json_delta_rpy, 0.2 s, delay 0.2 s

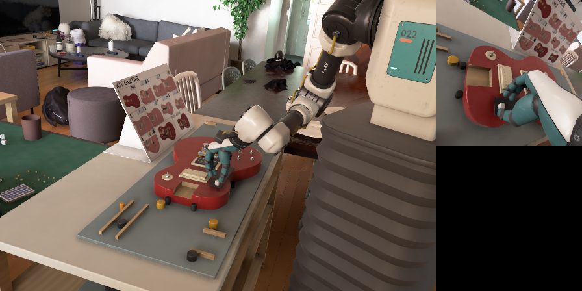R 163 -412 90, -1 0 -100, -6 -100 0, 25, tips 19 25 125, 24 65 125, 6 66 125, -10 40 66, -22 39 60. Base. Camera 885 242 604, -68 -62 -40, -70 71 9

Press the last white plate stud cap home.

{"arm": {"position": {"x": -0.2, "y": -0.4, "z": -4.4}, "grip": 0.23}}
